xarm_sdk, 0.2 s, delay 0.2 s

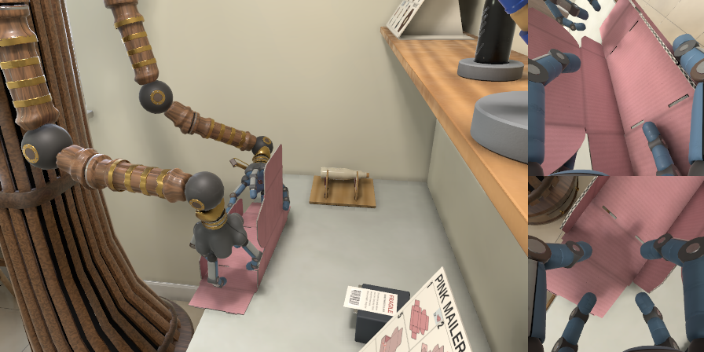R 533 -200 850, 3 42 -91, 99 -14 -3, 89, tips 0 -54 179, 55 0 179, 0 54 179, -55 0 179. L 548 110 844, 13 -90 -41, -98 -7 -17, 169, tips 0 102 182, 72 0 183, 2 -87 185, -73 0 183. Base. Camera 804 -1079 1490, -18 90 -40, 98 19 -2
right.set_servo_cartesian([533.4, -199.6, 850.4, -178.2, -24.8, 81.3])
right.set_gripper_position(385)
right.move_thumb(0.0, -54.2, 178.6)
right.move_index(54.6, 0.1, 178.8)
right.move_middle(0.3, 54.0, 178.6)
right.move_ring(-54.7, -0.1, 178.7)
left.set_servo_cartesian([547.8, 109.7, 843.7, -157.5, -63.9, -106.4])
left.set_gripper_position(735)
left.move_thumb(0.0, 101.9, 181.9)
left.move_index(72.5, 0.2, 182.5)
left.move_middle(2.2, -86.7, 184.7)
left.move_ring(-73.5, -0.4, 182.6)
base.move(0.0, 0.0, 0.0)

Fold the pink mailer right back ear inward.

right.set_servo_cartesian([575.7, -206.4, 832.9, -185.1, -27.2, 96.9])
right.set_gripper_position(387)
right.move_thumb(0.0, -54.5, 178.7)
right.move_index(55.2, 0.1, 178.7)
right.move_middle(0.3, 54.4, 178.7)
right.move_ring(-55.3, -0.1, 178.8)
left.set_servo_cartesian([549.0, 109.1, 841.2, -157.1, -64.4, -106.6])
left.set_gripper_position(672)
left.move_thumb(0.0, 100.5, 182.5)
left.move_index(72.6, 0.2, 182.6)
left.move_middle(2.1, -83.3, 185.1)
left.move_ring(-83.5, -1.4, 180.6)
